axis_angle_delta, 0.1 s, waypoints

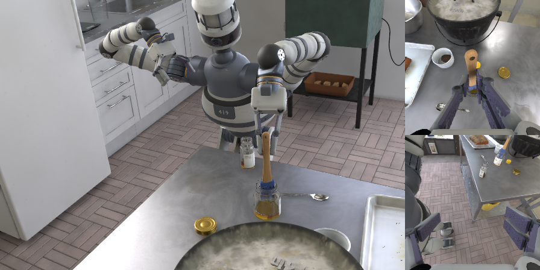R 250 -70 189, 23 70 -68, 97 -22 10, 120. L 586 402 200, 61 20 -77, 30 -95 -1, 15. Camera 1453 791 778, -73 -48 -49, -50 86 -9

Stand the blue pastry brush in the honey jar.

right position: 0.0 0.0 0.0
left position: -0.1 0.0 -1.3; rotation: -0.29 0.95 -0.07 1.0; gripper: 1.2
